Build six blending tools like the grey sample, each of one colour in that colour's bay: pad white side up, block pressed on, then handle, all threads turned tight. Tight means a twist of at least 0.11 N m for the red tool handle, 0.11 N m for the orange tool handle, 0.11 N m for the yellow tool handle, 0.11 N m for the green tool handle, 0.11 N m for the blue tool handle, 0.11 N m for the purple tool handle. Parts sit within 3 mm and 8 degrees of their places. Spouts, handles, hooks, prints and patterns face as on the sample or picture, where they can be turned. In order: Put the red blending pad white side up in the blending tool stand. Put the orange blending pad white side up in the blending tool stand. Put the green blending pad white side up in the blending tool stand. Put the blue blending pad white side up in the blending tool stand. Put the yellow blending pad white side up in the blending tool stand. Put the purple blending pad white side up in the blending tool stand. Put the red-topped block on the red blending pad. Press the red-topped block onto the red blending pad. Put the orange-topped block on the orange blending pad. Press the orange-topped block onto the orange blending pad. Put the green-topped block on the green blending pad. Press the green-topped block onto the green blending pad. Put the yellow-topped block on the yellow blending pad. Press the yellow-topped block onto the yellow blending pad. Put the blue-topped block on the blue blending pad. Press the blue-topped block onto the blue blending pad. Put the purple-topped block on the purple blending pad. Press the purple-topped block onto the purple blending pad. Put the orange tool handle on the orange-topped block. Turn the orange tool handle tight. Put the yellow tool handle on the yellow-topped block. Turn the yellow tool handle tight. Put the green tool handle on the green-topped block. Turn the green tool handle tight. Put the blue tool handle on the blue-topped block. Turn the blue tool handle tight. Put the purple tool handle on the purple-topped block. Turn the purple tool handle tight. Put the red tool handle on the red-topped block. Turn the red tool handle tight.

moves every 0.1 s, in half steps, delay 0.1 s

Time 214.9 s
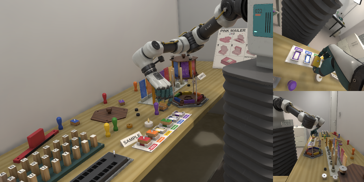C518 R519609542500600500565500424023t515520624i515573625m506545563r490543556l478542551e565556604

hold
hold
R501500498
R498500499
hold
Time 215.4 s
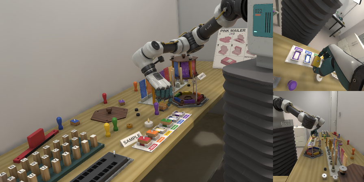C518 R519609542500600500565500424023t515520624i515573625m506545563r490543556l478542551e565556603

hold
hold
B500500505
B500499518
B500498536
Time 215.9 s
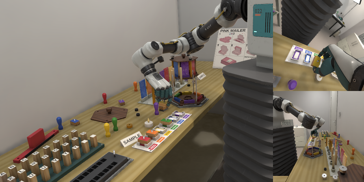C518 R518609541500600500566500425023t515520624i515573625m506545563r490543556l478542551e562556602

B500497551
B500496560
B500496560
B501497552
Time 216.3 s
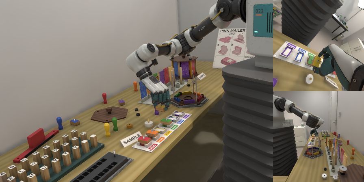C518 R512609526500600500577500436023t515520624i515573625m506545563r490543556l478542551e546556593

B501498538
B500499519
hold
hold
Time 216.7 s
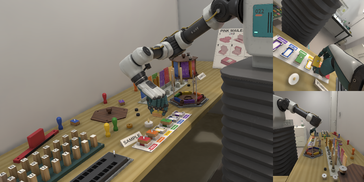C518 R510609517500600500582500443023t515520624i515573625m506545563r490543556l478542551e539556587

hold
hold
R501498498
hold
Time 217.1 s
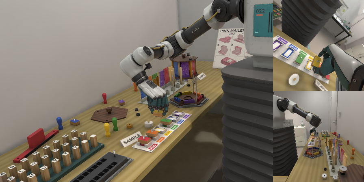C518 R510609517500600500582500443023t515520624i515573625m506545563r490543556l478542551e540556588

hold
R503522499
R503546497
R503552497
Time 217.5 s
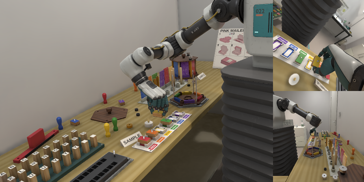C518 R510613517500600500582500443023t515520624i515573625m506545563r490543556l478542551e542561586

R501540498
R501522498
R501508498
hold
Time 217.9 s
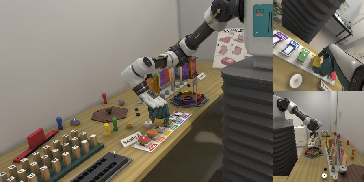C518 R510620517500600500582500443023t515520624i515573625m506545563r490543556l478542551e545567583

R503500499
hold
hold
R501496498
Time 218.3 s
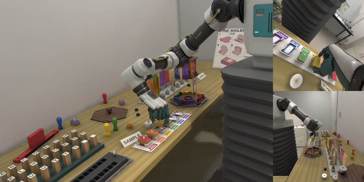C518 R510621517500600500582500443023t515520624i515573625m506545563r490543556l478542551e545567582

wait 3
R499500497500498500500
R496502494
R498504495500498500500
R499504497
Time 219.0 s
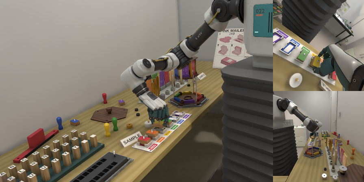C518 R510622517500600500583500444023t515520624i515573625m506545563r490543556l478542551e546569580

R501508498
R501510498
R503510499
R503508499
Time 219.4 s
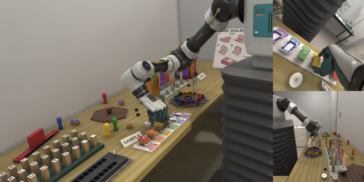C518 R510624516500600500583500444023t515520624i515573625m506545563r490543556l478542551e547571579

hold
hold
hold
R501498498500502500500t501510498i501490498
Rt500501500i500499500
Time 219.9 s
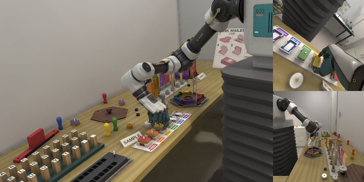C518 R510625516500600500583500444023t515520624i515573625m506545563r490543556l478542551e547572579

R501496498500502500500t500498500i500502500
R501494498t500496500i500504500
R502490501t500495500i500505500m500499503r500499502l500499502
R504484499500498500500m500499507r501497503l500499504
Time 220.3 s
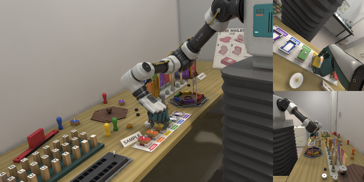C518 R510624516500600500582500443027t515518624i515576625m506545563r490543556l478542551e547571579

R504482499t500498500i500502500m500498507r500498506l500499503
R503482499500498500500m500500506r500499504l501498503
Rm500500505r500500503l501498503
R501494498r500500502l501499503
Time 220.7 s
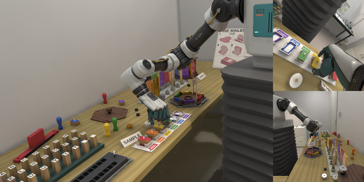C518 R510621517500600500583500444032t515514624i515579625m506543571r490540562l478539556e546569581

Rr500500502
Rr500500502l500500502
Rt500506500i500494500r500500503l500500502
Rt500512500i500488500
Rt500512500i500488500
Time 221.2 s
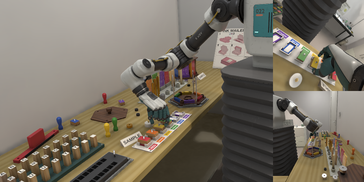C518 R510621517500600500583500444028t515517624i515576625m506544574r490540565l478539559e545569581

Rt500511500i501488500
Rt500510500
Rt500505500i501494500
Rt500503500i500496500
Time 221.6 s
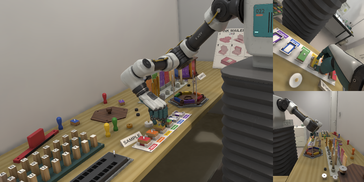C518 R510621517500600500583500444007t515531624i516563626m507544574r490540566l478539560e545569581

Ri500497499
R503498499t500508498i501491498m500500499r500500498l501501499
R503504499t500503499i500496499m499500500r500501500l501500500
R501510498t500509497i501491497m500500498r500501498l500500498
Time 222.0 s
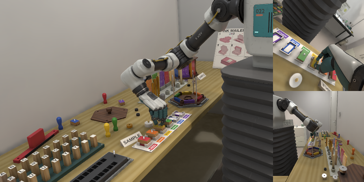C518 R510621517500600500583500444002t515534624i516558625m507544574r490540566l479539559e546569581

R501512498t499498501i499504501m500500501r500500501l500500501
R501514498t499497501i499504501
R500518500t500502500i500498500m500500501r500499500l501500500
R500522500t500507498i501493498m500500497r500500497l500500497
